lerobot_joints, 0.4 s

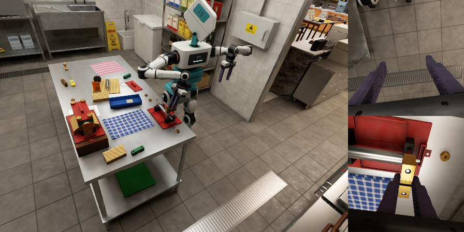R joints 83 69 -77 118 -103 111 -44, 390 -398 155, 0 -33 -94, 100 0 0, 24. L joints 107 36 -81 112 111 -102 80, 372 125 266, 0 0 -100, -1 100 0, 80. Torso joints 399. Base. Camera 1311 -1071 1005, -61 47 -63, 54 84 10
{"right_j1.pos": 82.7, "right_j2.pos": 69.0, "right_j3.pos": -76.6, "right_j4.pos": 118.2, "right_j5.pos": -102.8, "right_j6.pos": 111.3, "right_j7.pos": -44.2, "right_grip.pos": 19, "left_j1.pos": 107.4, "left_j2.pos": 36.2, "left_j3.pos": -81.0, "left_j4.pos": 111.9, "left_j5.pos": 110.9, "left_j6.pos": -102.1, "left_j7.pos": 79.5, "left_grip.pos": 63, "t1.pos": 399.2, "forward.pos": 0.0, "left.pos": 0.0, "turn_left.pos": 0.0}

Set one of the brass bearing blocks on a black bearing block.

{"right_j1.pos": 76.9, "right_j2.pos": 69.1, "right_j3.pos": -79.5, "right_j4.pos": 118.5, "right_j5.pos": -108.2, "right_j6.pos": 105.1, "right_j7.pos": -42.7, "right_grip.pos": 0, "left_j1.pos": 107.4, "left_j2.pos": 36.4, "left_j3.pos": -81.0, "left_j4.pos": 112.1, "left_j5.pos": 110.9, "left_j6.pos": -102.1, "left_j7.pos": 79.5, "left_grip.pos": 63, "t1.pos": 399.3, "forward.pos": -0.2, "left.pos": 0.0, "turn_left.pos": 0.0}
